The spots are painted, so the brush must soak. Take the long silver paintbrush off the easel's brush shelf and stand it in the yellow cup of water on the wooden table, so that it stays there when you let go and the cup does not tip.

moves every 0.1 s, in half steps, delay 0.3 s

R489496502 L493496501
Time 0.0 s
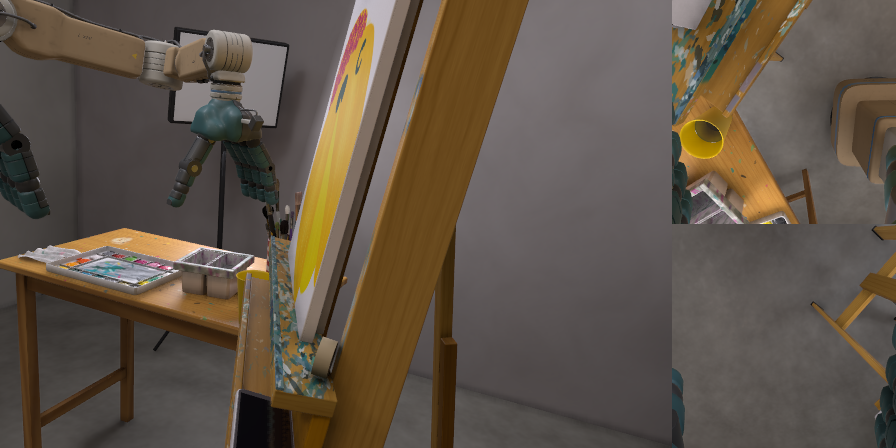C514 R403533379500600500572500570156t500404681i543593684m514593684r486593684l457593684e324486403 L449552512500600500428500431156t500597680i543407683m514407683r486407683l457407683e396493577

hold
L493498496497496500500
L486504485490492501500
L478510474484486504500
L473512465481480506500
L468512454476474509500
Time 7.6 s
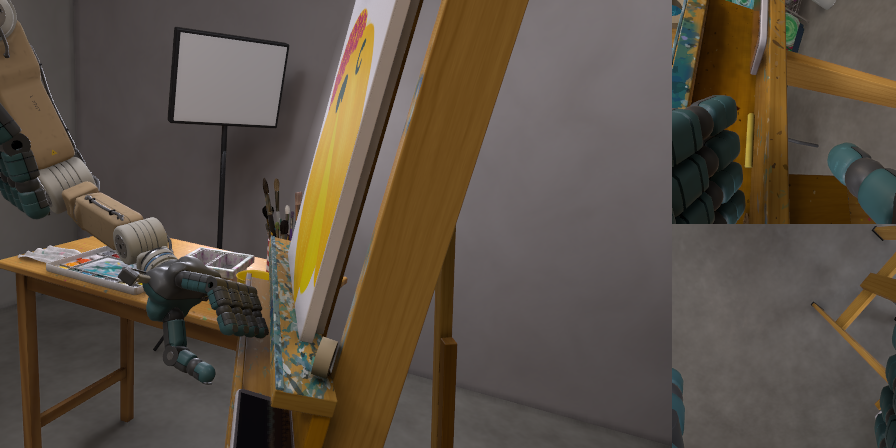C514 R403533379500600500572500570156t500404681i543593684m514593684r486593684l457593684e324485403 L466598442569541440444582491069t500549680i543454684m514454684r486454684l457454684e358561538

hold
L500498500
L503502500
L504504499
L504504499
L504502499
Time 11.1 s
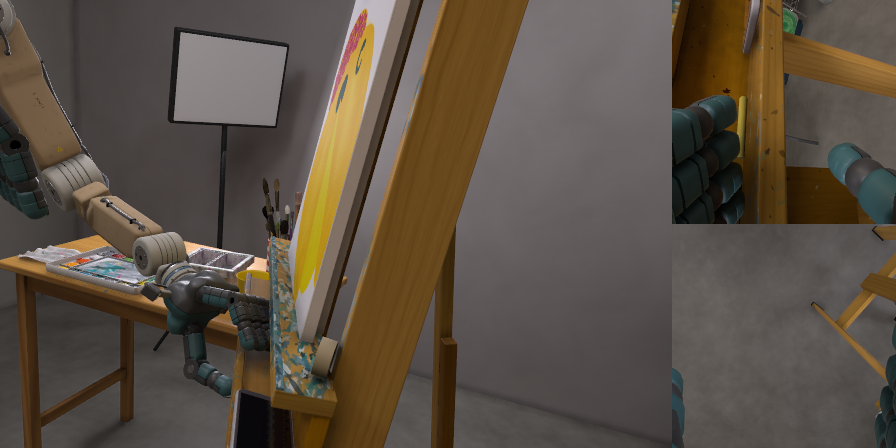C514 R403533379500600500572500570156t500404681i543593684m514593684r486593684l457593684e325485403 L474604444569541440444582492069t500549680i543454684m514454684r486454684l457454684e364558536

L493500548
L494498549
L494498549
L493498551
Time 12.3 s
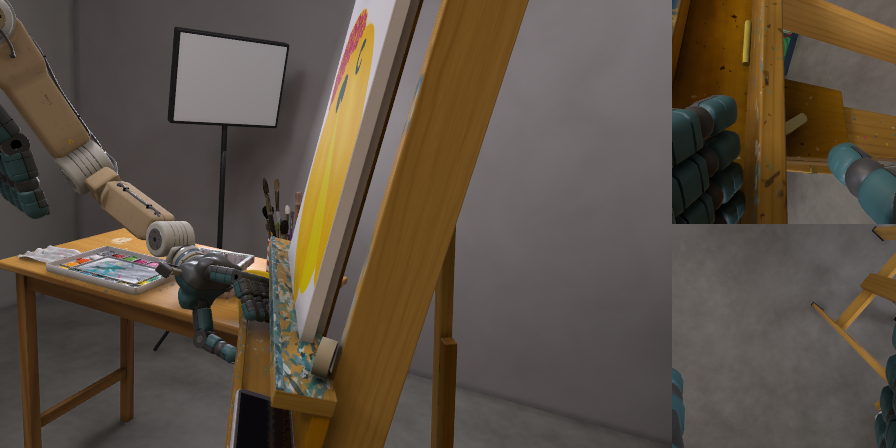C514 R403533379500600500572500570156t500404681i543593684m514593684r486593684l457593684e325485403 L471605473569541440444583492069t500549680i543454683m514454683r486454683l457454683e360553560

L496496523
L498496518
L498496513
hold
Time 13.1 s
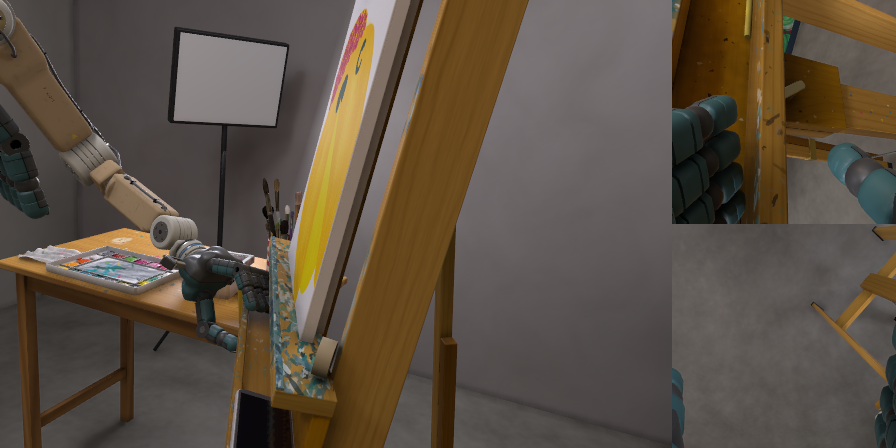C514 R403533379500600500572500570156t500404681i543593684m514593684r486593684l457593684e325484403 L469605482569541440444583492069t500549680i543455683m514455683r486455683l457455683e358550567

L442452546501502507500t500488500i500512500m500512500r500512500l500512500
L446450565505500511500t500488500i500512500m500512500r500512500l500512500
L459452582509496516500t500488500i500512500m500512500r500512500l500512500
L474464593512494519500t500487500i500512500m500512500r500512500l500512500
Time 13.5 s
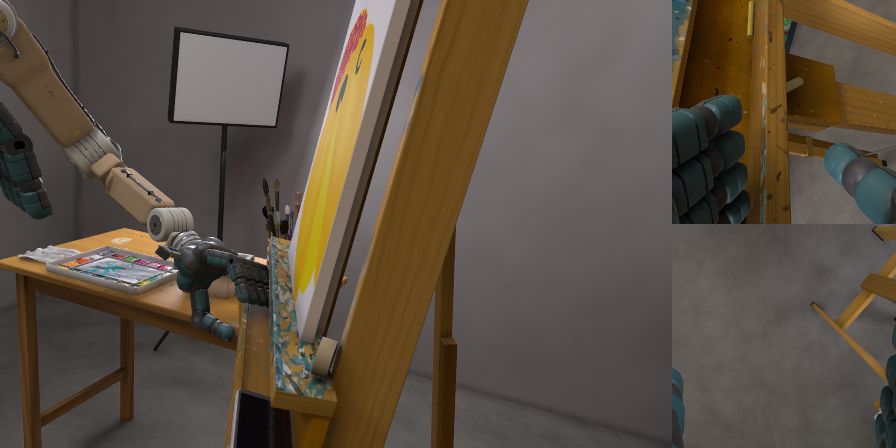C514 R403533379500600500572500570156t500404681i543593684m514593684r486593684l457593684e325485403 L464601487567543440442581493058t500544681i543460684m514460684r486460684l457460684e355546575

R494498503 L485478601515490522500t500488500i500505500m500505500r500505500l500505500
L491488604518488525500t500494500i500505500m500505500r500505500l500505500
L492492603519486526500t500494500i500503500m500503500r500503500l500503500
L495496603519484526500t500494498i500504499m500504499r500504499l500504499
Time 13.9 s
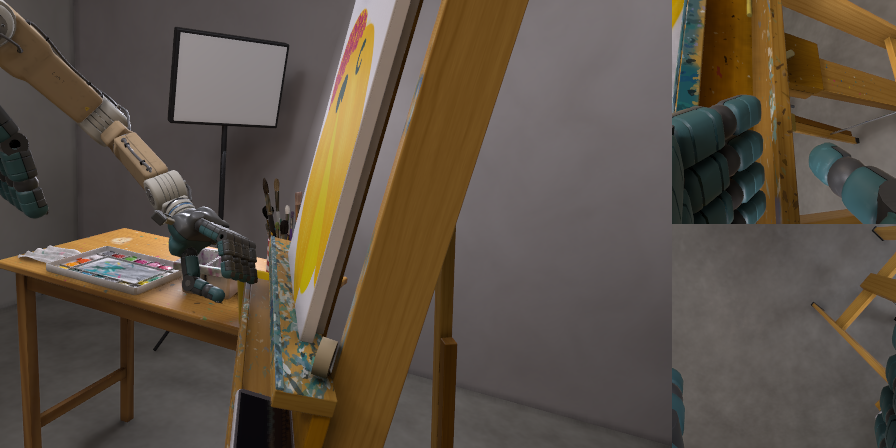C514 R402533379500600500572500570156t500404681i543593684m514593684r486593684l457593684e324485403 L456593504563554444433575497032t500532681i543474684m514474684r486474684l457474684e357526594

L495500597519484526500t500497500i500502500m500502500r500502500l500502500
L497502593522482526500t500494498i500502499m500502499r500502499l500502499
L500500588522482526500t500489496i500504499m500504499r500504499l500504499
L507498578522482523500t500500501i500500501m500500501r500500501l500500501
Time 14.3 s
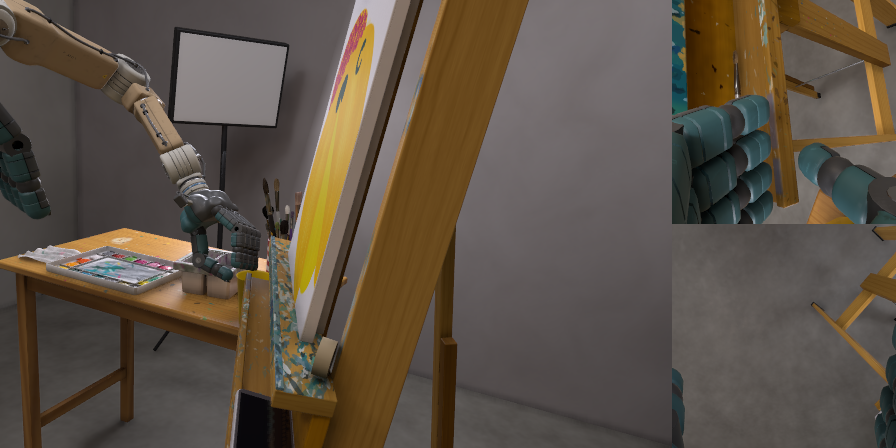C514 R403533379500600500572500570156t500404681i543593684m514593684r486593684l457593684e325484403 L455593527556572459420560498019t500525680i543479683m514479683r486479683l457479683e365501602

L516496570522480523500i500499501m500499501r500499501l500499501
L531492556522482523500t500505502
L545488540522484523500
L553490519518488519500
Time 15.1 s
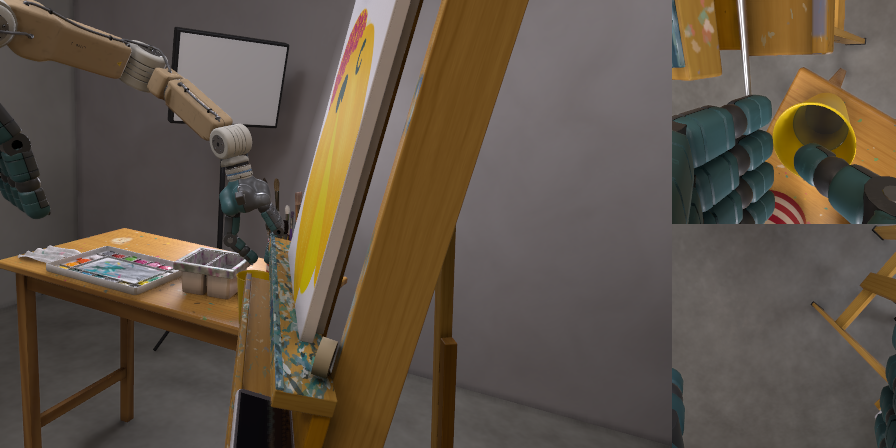C514 R403533379500600500572500570156t500404681i543593684m514593684r486593684l457593684e324485403 L466594556530595497405530489016t500522680i543480684m514480684r486480684l457480684e379496594

hold
hold
hold
hold
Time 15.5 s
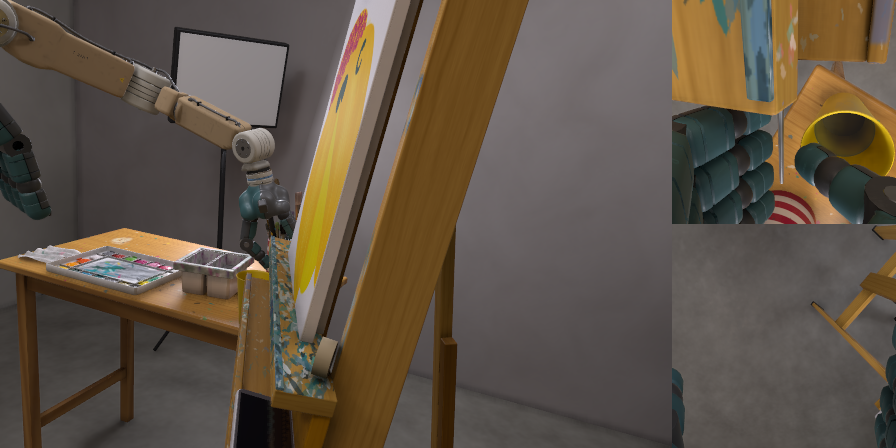C514 R403533379500600500572500570156t500404681i543593684m514593684r486593684l457593684e324485403 L474597556525597501404525488016t500523680i543480684m514480684r486480684l457480684e383507587

hold
L498502504499500499500
L500510508
L503516509
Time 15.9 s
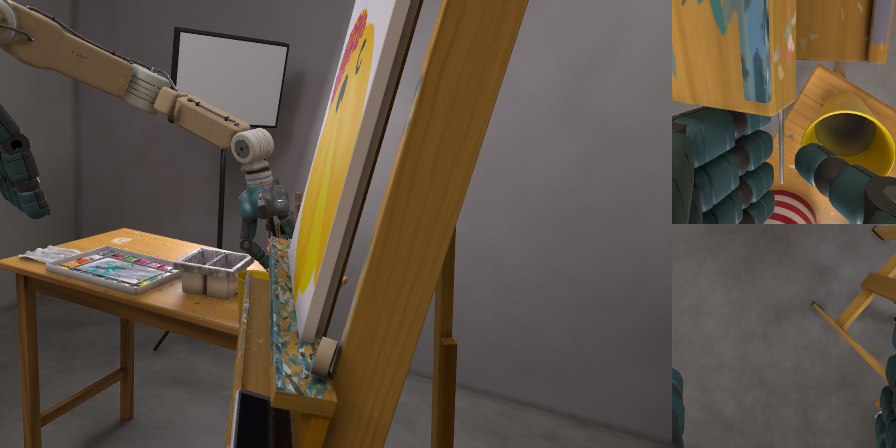C514 R403533379500600500572500570156t500404681i543593684m514593684r486593684l457593684e324485403 L474596556526597502404526488016t500523680i543480684m514480684r486480684l457480684e383508587

L503514506
L501510501
L501506501
hold
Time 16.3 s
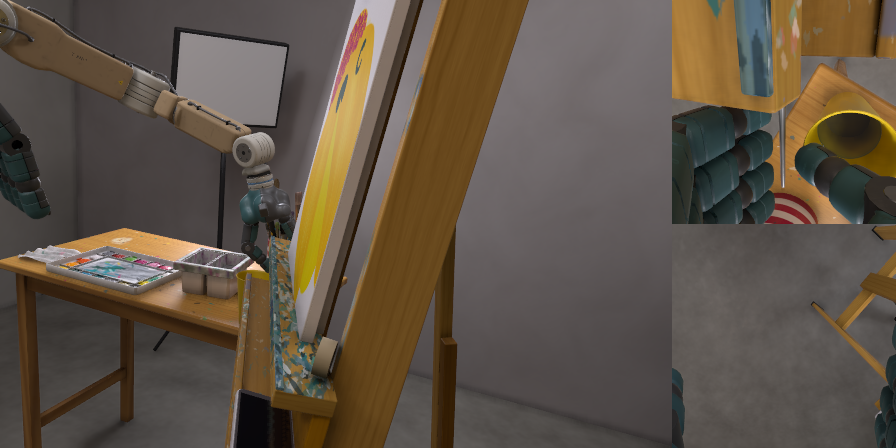C514 R403533379500600500572500570156t500404681i543593684m514593684r486593684l457593684e324485403 L475599557526597501404526488016t500523680i543480684m514480684r486480684l457480684e382510586

L496496501
Lt500498500i500503500m500503500r500503500l500503500
Lt500495500i500505500m500505500r500505500l500505500
Li500506500m500506500r500506500l500506500
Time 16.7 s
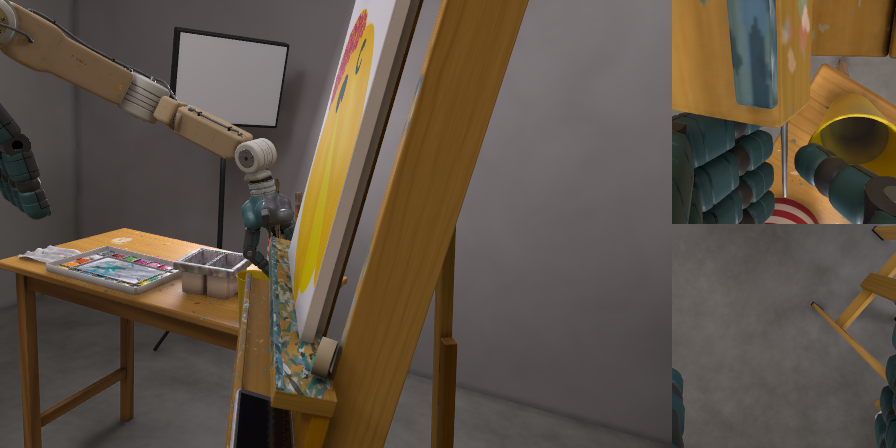C514 R403533379500600500572500570156t500404681i543593684m514593684r486593684l457593684e324485403 L476602557526597501404526488016t500522680i543480684m514480684r486480684l457480684e383513584

Lt500495500i500506500m500506500r500506500l500506500
Lt500501500i500505500m500505500r500505500l500505500
Li500506500m500506500r500506500l500506500
Lt500499500i500502500m500502500r500502500l500502500
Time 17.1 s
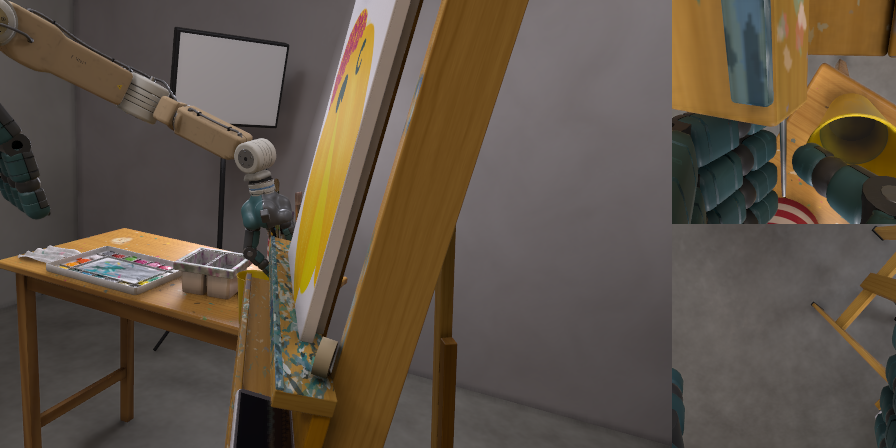C514 R403533379500600500572500570156t500404681i543593684m514593684r486593684l457593684e324485403 L476602557526597501404526488010t500520680i543484684m514484684r486484684l457484684e382513584

Lt500495498i500501499m500501499r500501499l500501499
L496494501t500493498
L494490503t500493498i500501499m500501499r500501499l500501499
L493484504t500494498i500503499m500502499r500502499l500502499
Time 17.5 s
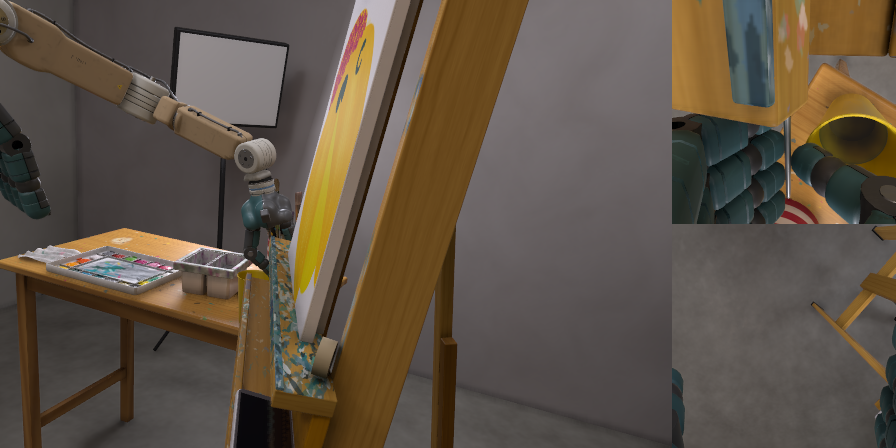C514 R403533379500600500572500570156t500404681i543593684m514593684r486593684l457593684e324485403 L476602557526597501404526488004t500520680i543490684m514490684r486490684l457490684e383513584

L493476507t500494498m500503499r500503499
L491474508i500504499m500504499r500504499l500503499
L493480507t500494498
Lt500493498
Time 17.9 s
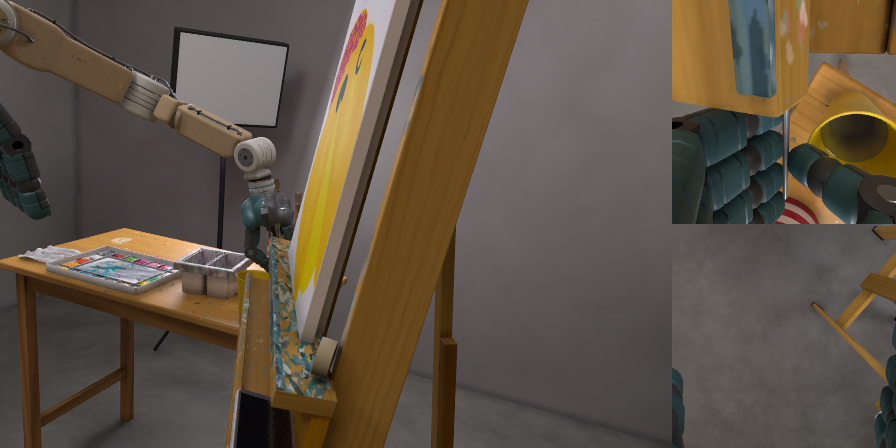C514 R403533379500600500572500570156t500404681i543593684m514593684r486593684l457593684e324485403 L476601558526596501404526488001t500516679i543489683m514489683r486489683l457489683e382511585

Lt500492497i500504498m500504498
hold
R489496502 Lt500491496i500505498r500505498l500504498
L493482504499504501500
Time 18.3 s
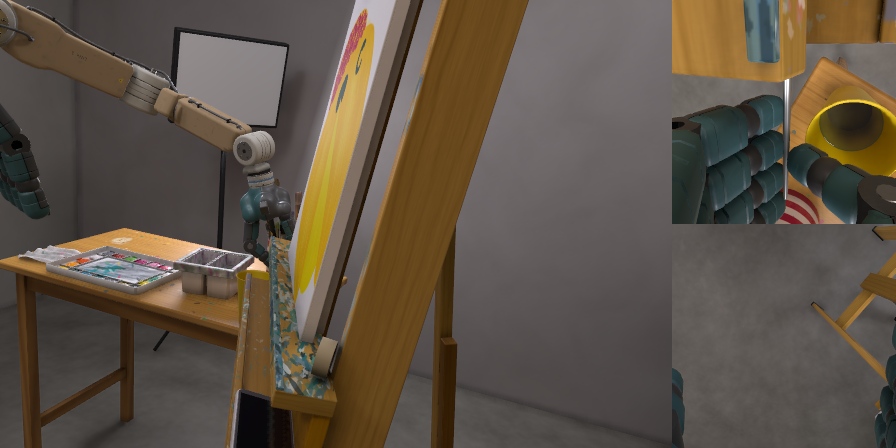C514 R403533379500600500572500570156t500404681i543593684m514593684r486593684l457593684e324485403 L475598559526596501404526488000t500516679i543490683m514490683r486490683l457490683e382508587

L490470507500510506500t500490496m500505498
L490458510503518509500
L487452509504522510500t500489496i500506498r500506498l500505498
L486454508508526509500t500488495m500506497
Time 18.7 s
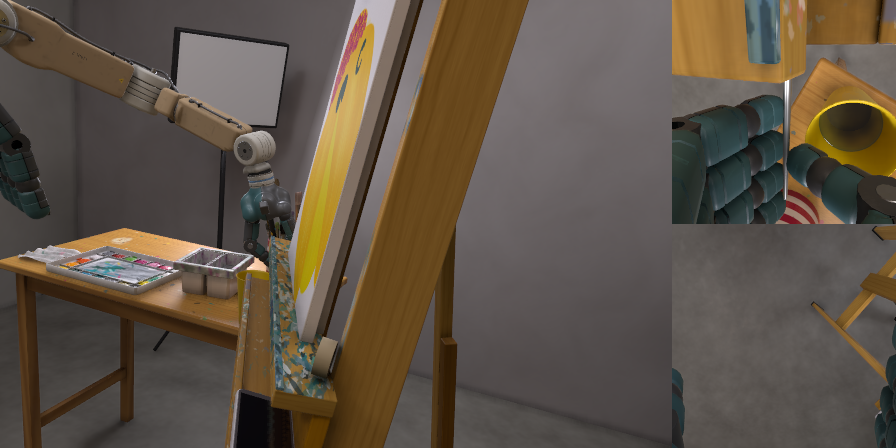C514 R403533379500600500572500570156t500404681i543593684m514593684r486593684l457593684e324485403 L475597559526597500404525489000t500516679i543490683m514490683r486490683l457490683e382507587

L483460508514528509500
L483464508522526506500t500487494r500506497
L484466512530522502500
L485464516533518500500t500486494i500507497m500507497r500507497l500506497
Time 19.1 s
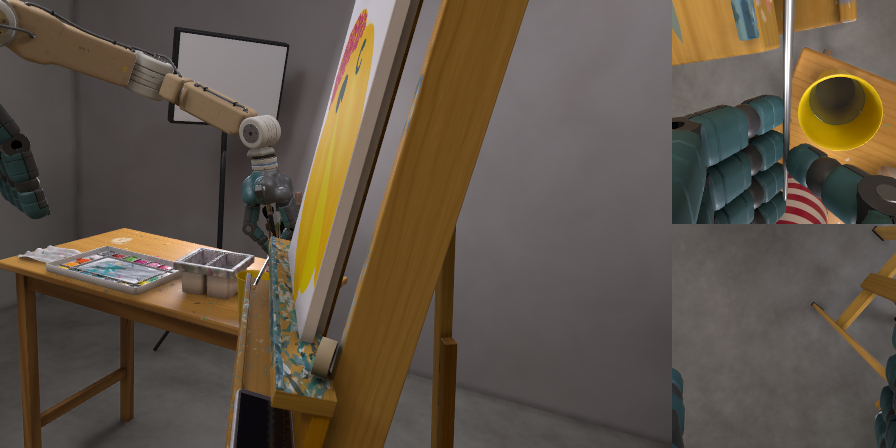C514 R403533379500600500572500570156t500404681i543593684m514593684r486593684l457593684e324485403 L473589561519598501402519506000t500515679i543490683m514490683r486490683l457490683e384498589

L487458521533514497500
L488452522536510494500
L489448524536508491500
L491444522534508490500
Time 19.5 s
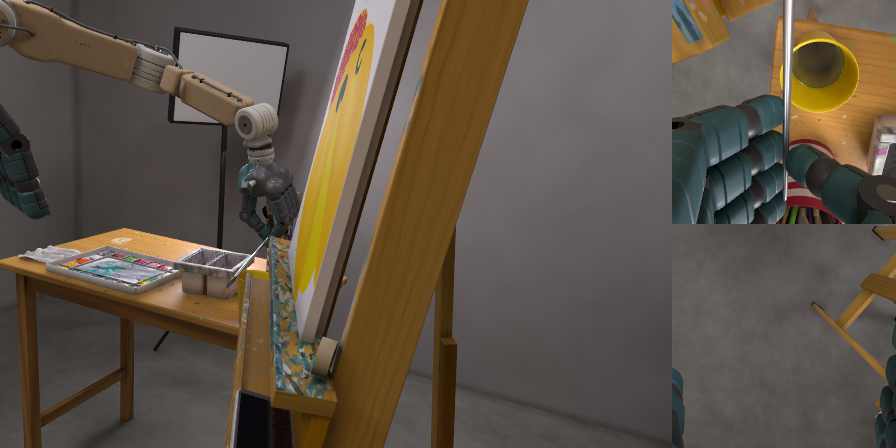C514 R403533379500600500572500570156t500404681i543593684m514593684r486593684l457593684e324485403 L470582564518597518404513526000t500515679i543490683m514490683r486490683l457490683e385495589

L491440522534508487500
L492436518533508486500
L492434515532506484500
L491434514530506483500
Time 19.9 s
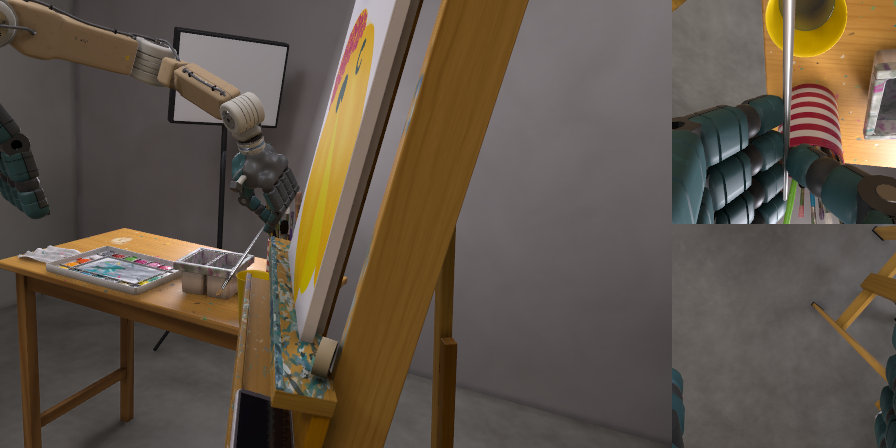C514 R403533379500600500572500570156t500404681i543593684m514593684r486593684l457593684e324485403 L469572569526587541407511536000t500515679i543491683m514490683r486490683l457491683e386490589

L491432511530508480500
L491432508529510478500
L491434505529510478500
L490438504528512477500
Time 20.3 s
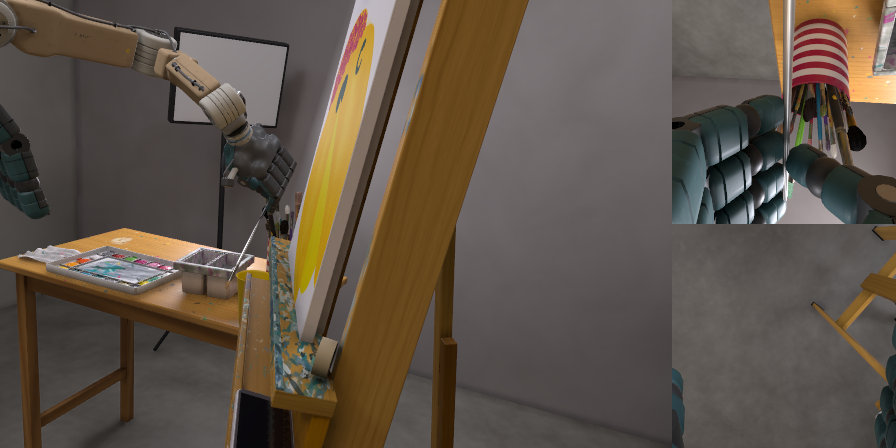C514 R403533379500600500572500570156t500404681i543593684m514593684r486593684l457593684e324485403 L468558572539571558411513544000t500515679i543491683m514490683r486490683l457491683e386485590

L490444504525512477500
L491456508525512480500
L494470511522512482500
L497488517516510488500
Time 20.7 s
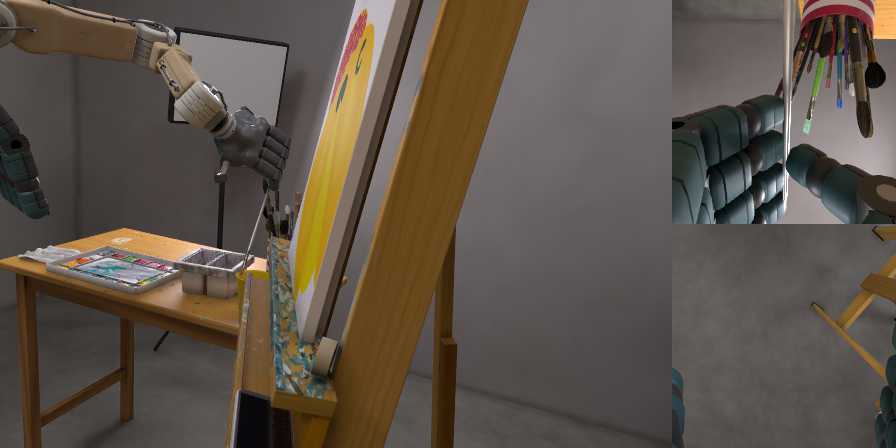C514 R403533379500600500572500570156t500404681i543593684m514593684r486593684l457593684e324485403 L468545572555549567418517555000t500515679i543491683m514490683r486490683l457491683e385481591

L497500520513506493500
L497502514507502496500
hold
hold
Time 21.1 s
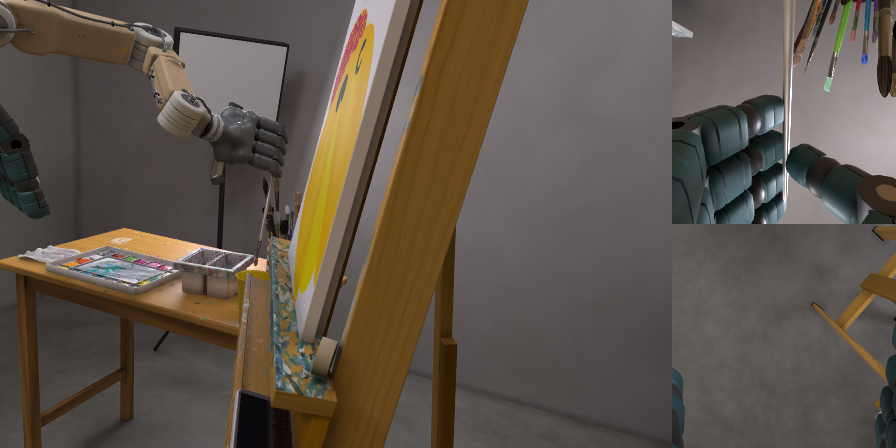C514 R403533379500600500572500570156t500404681i543593684m514593684r486593684l457593684e324485403 L468539574567531568426518565000t500515679i543491683m514491683r486490683l457491683e382484594

hold
hold
hold
hold
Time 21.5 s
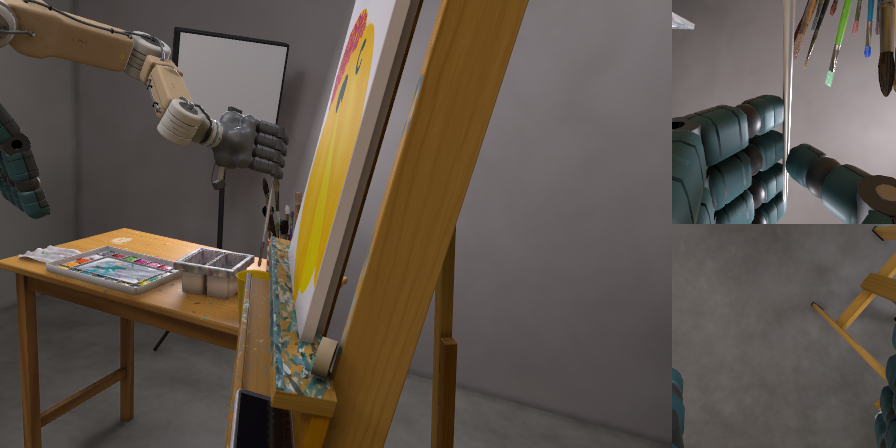C514 R403533379500600500572500570156t500404681i543593684m514593684r486593684l457593684e324485403 L468540576568527568427517566000t500515679i543491683m514491683r486490683l457491683e380489595

L494492503
L494492503
hold
hold
L494510503
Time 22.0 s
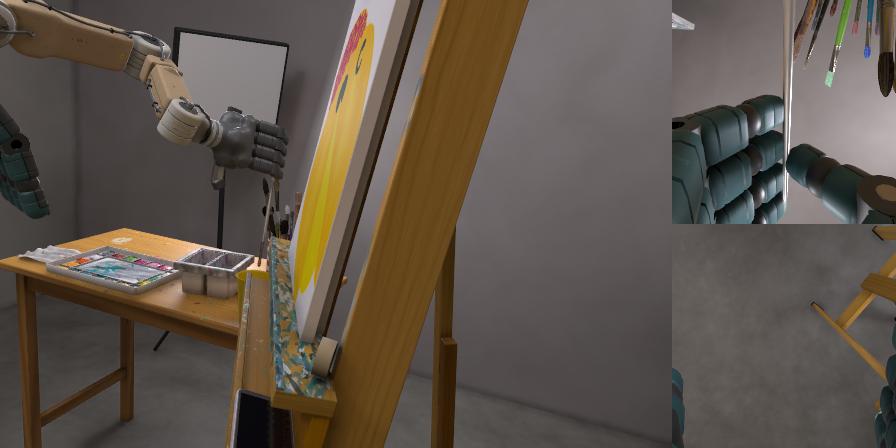C514 R403533379500600500572500570156t500404681i543593684m514593684r486593684l457593684e324485403 L468540576568528568427517566000t500515679i543491683m514491683r486490683l457491683e380488595

L493526501
L493542501497502500500
L493552498496502501500
L493562498
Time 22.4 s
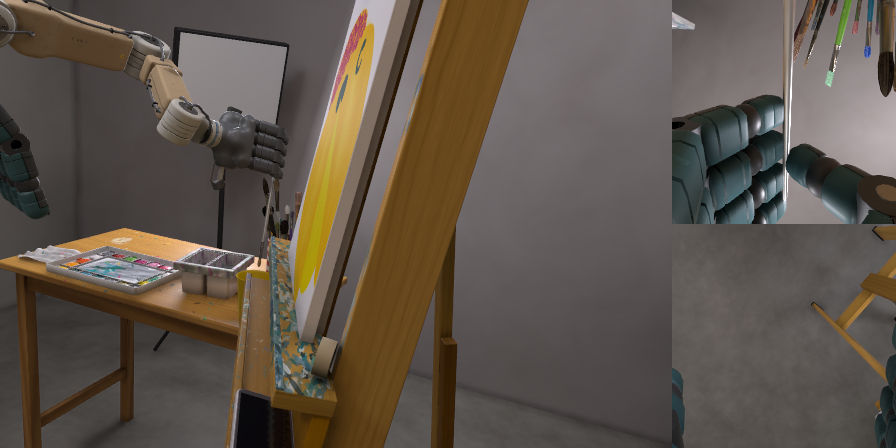C514 R403533379500600500572500570156t500404681i543593684m514593684r486593684l457593684e324485403 L468541576568527568427518566000t500515679i543491683m514491683r486490683l457491683e379490595

L492570497497502500500
L492570497496502501500
L492568497496502501500
L492558497
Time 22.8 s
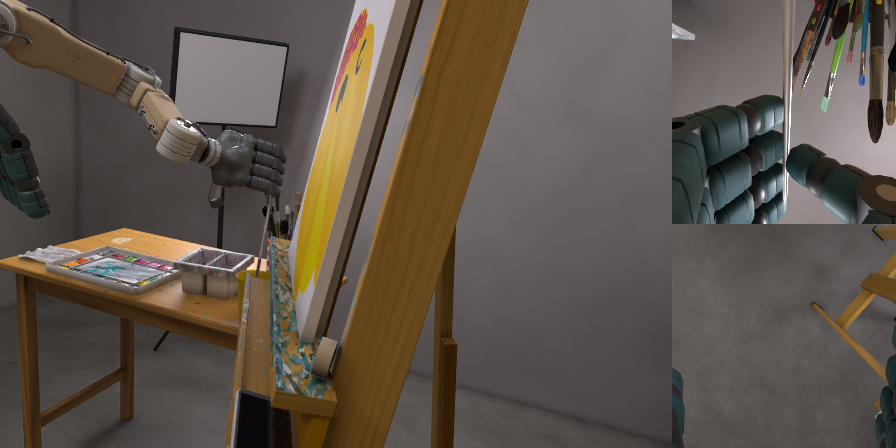C514 R403533379500600500572500570156t500404681i543593684m514593684r486593684l457593684e324485403 L467553575568530567427518566000t500515679i543491683m514491683r486490683l457491683e373509594

L493548498497502500500
L494534500496502501500
L494524500
L496510498
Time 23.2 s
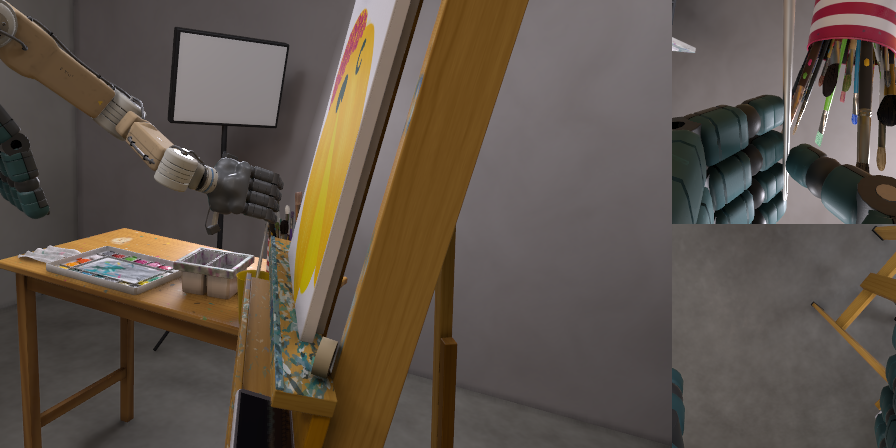C514 R403533379500600500572500570156t500404681i543593684m514593684r486593684l457593684e324485403 L466568575568531566427519566000t500515679i543491683m514491683r486490683l457491683e365526589

hold
Lt500487495r500508496l500506498
L496496501
hold
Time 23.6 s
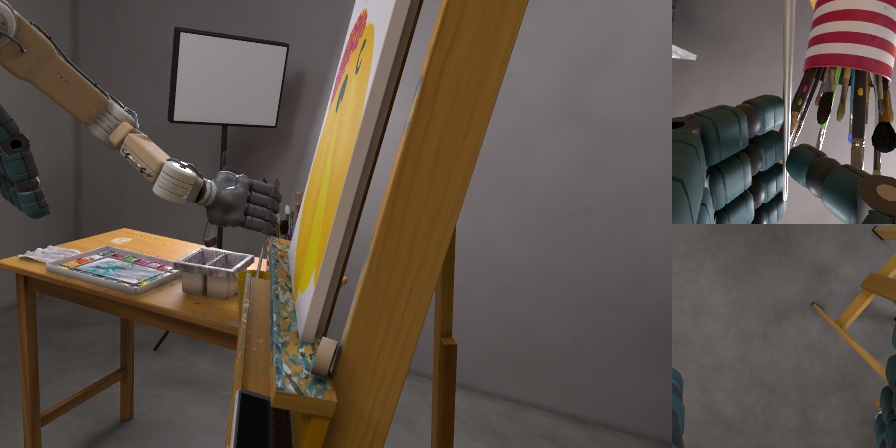C514 R403533379500600500572500570156t500404681i543593684m514593684r486593684l457593684e324485403 L466575574568533565428520566000t500515679i543491683m514491683r486490683l457491683e362531587

hold
L497498500
L497500500
L497500500
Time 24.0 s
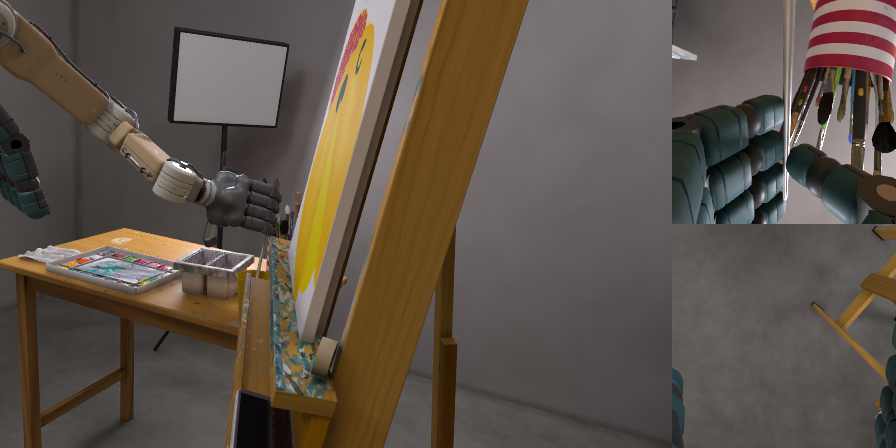C514 R403533379500600500572500570156t500404681i543593684m514593684r486593684l457593684e324485403 L466575574568533565428520566000t500515679i543491683m514491683r486491683l457491683e362530587

L496500501
L496500501
L496500501
L497500500
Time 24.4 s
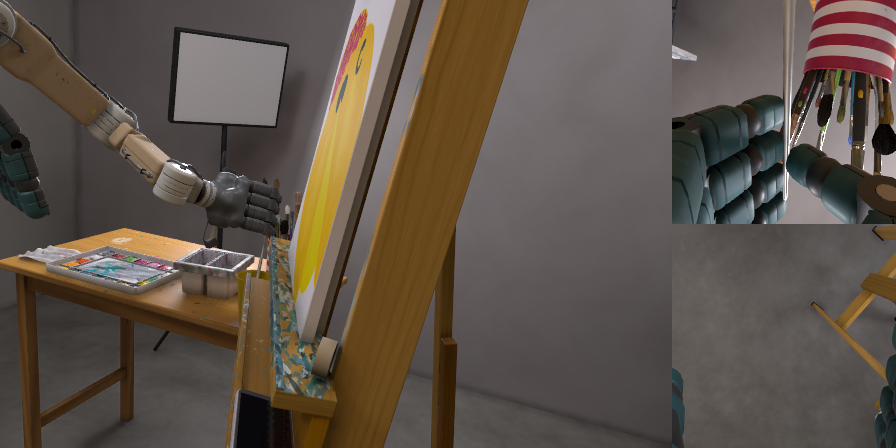C514 R403533379500600500572500570156t500404681i543593684m514593684r486593684l457593684e324485403 L466576574568533565428520566000t500515679i543491683m514491683r486491683l457491683e362531587

L497496500
hold
hold
hold
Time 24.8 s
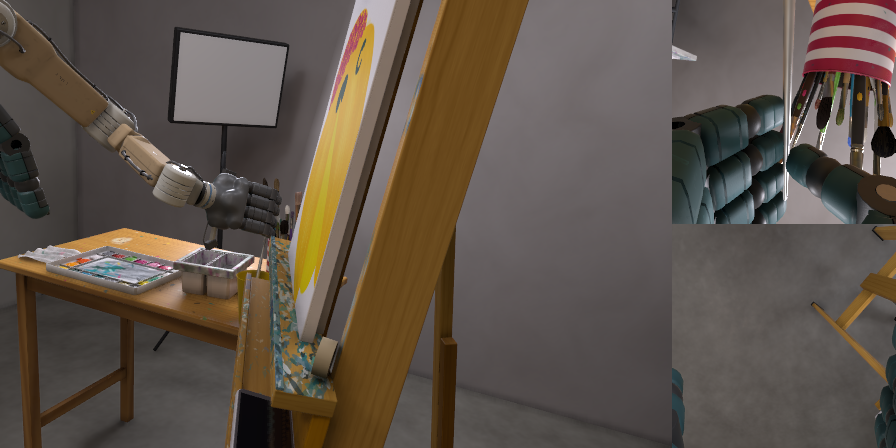C514 R403533379500600500572500570156t500404681i543593684m514593684r486593684l457593684e324485403 L466576575568533565428520566000t500515679i543491683m514491683r486491683l457491683e362532587

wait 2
Lt500490496i500505498m500506497r500507497l500505498
Lt500496499i500502499m500502499r500503499l500502499
Lt500501500i500499500m500499500r500499500l500499500
Lt500501500
Lt500502500i500498500m500498500r500498500l500498500
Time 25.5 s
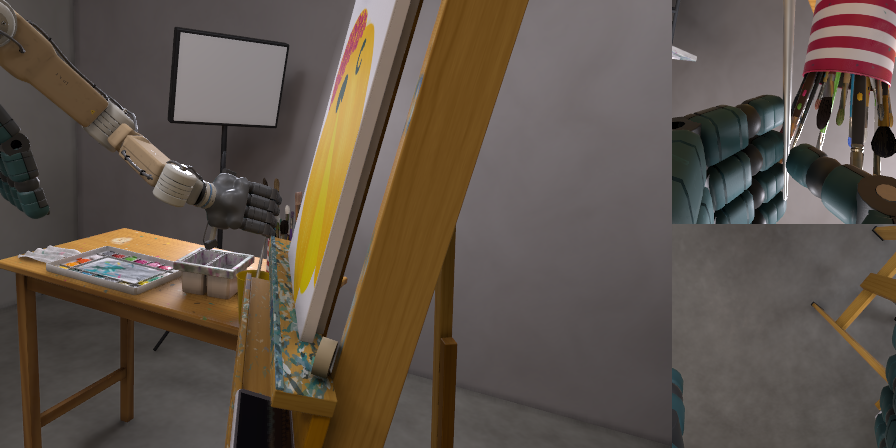C514 R403533379500600500572500570156t500404681i543593684m514593684r486593684l457593684e324485403 L466576575568533565428520566000t500515679i543491683m514491683r486490683l457491683e362532587

Lt500502500i500498500m500498500r500498500l500498500
Lt500505500i500494500m500494500r500493500l500494500
Lt500509500i500491500m500491500r500489500l500491500
Lt500507500r500491500
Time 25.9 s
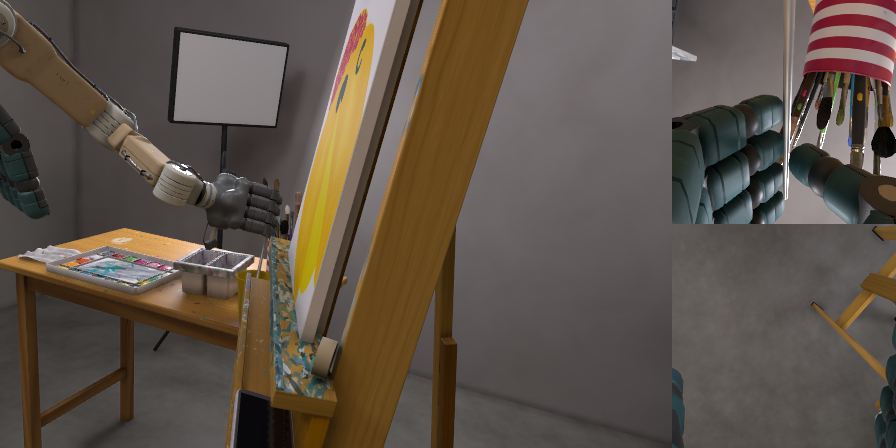C514 R403533379500600500572500570156t500404681i543593684m514593684r486593684l457593684e324485403 L466576575568533565428520566003t500518680i543489683m514489683r486489683l457489683e362532587

Lt500504500r500495500
L496494498i500497500m500497500r500497500l500497500
L488490493t500507500i500492500m500492500r500492500l500492500
L481486485t500512500i500487500m500487500r500487500l500487500
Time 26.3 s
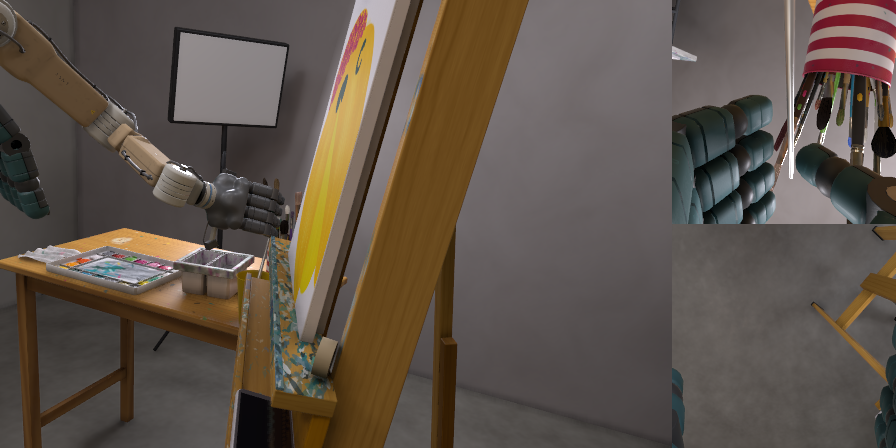C514 R403533379500600500572500570156t500404681i543593684m514593684r486593684l457593684e324485403 L466577574568533565428520566018t500524680i543480683m514480683r486480683l457480683e362532587

L471482475t500517500i500483500m500483500r500483500l500483500
L462478465
L452474455t500510500
L445472450
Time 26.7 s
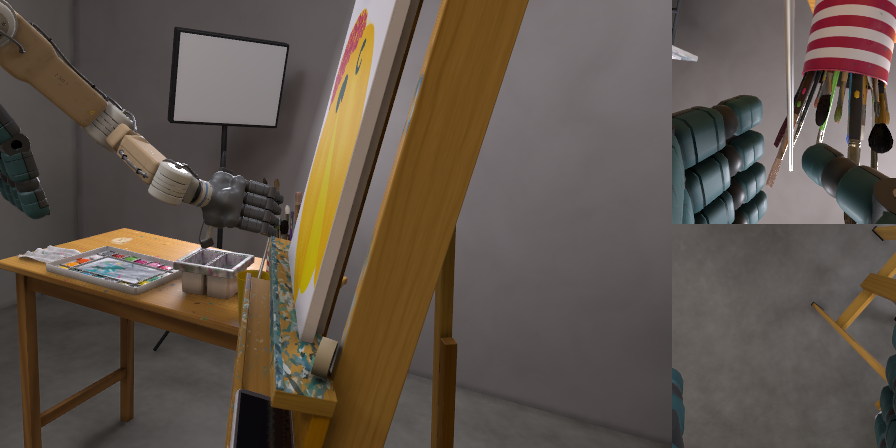C514 R403533379500600500572500570156t500404681i543593684m514593684r486593684l457593684e324485403 L463575572568533565428520566033t500530680i543471683m514471683r486471683l457471683e361532587

L446472452
L453474456
L462478465
L470484474
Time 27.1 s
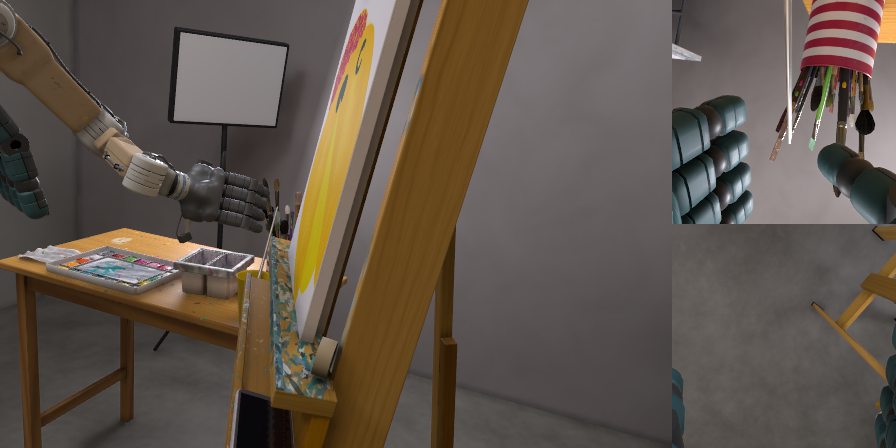C514 R403533379500600500572500570156t500404681i543593684m514593684r486593684l457593684e324485403 L453570562569533565428520566054t500541680i543461683m514461683r486461683l457461683e357537585

L484490485
L493494496
hold
hold
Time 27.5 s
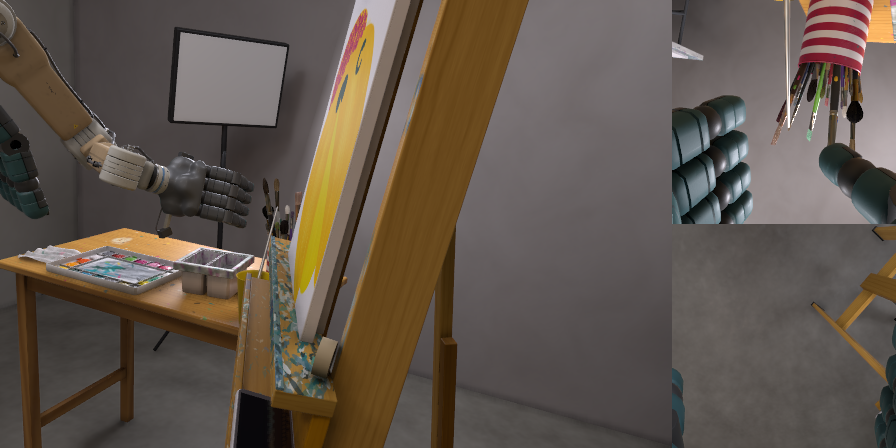C514 R403533379500600500572500570156t500404681i543593684m514593684r486593684l457593684e324485403 L446567556569533565428520566055t500542680i543461683m514461683r486461683l457461683e352543581

hold
hold
L497498497
hold
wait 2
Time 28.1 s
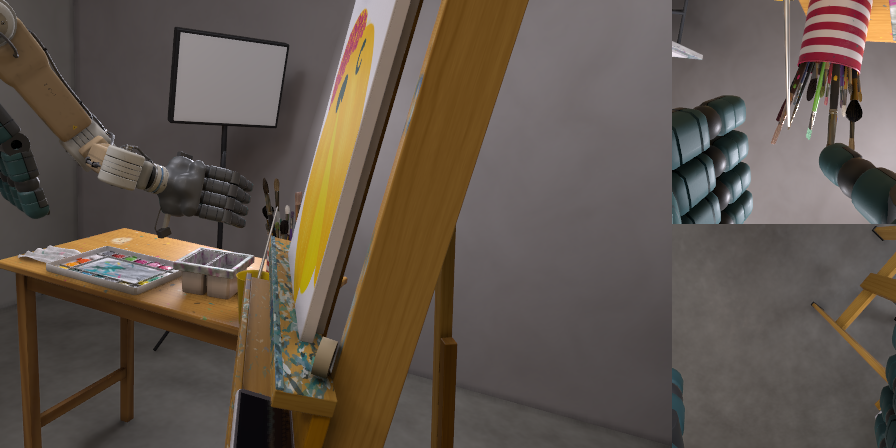C514 R403533379500600500572500570156t500404681i543593684m514593684r486593684l457593684e324485403 L445566555568533565428520566055t500542680i543461683m514461683r486461683l457461683e352544580

hold
hold
hold
hold
